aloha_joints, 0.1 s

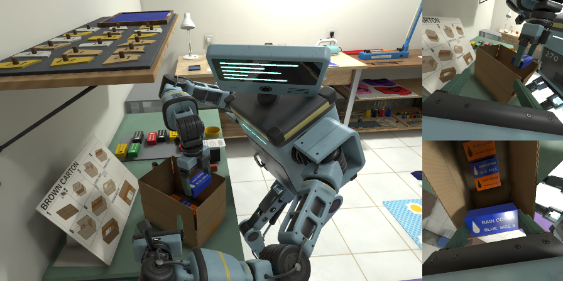R joints 139 7 -95 96 -67 81 146, 412 62 210, -5 8 -100, -86 -52 0, 94. L joints 88 33 -35 65 -53 97 -73, 572 189 223, -25 -94 -24, -97 26 -1, 95. Torso joints 388. Base. Camera 631 742 802, -32 -80 -51, -92 39 -4
[1.535, 0.583, -0.604, 1.126, -0.926, 1.698, -1.274, 0.86, 2.417, 0.114, -1.657, 1.675, -1.176, 1.420, 2.553, 0.85, 0.388, 0.000, 0.000, 0.000]

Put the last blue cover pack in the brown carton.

[1.535, 0.583, -0.603, 1.126, -0.926, 1.697, -1.274, 0.86, 2.321, 0.108, -1.747, 1.718, -1.294, 1.309, 2.593, 0.82, 0.388, 0.000, 0.000, 0.000]
